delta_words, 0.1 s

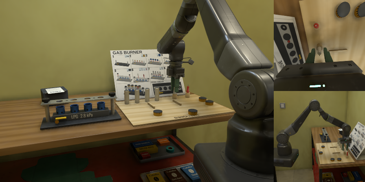R 202 263 1092, 0 100 0, 30 0 -95, 29. Base. Camera 325, 0 24 97, 100 1 0

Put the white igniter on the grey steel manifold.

R right 0 tipaway 0 close 29 B500500500
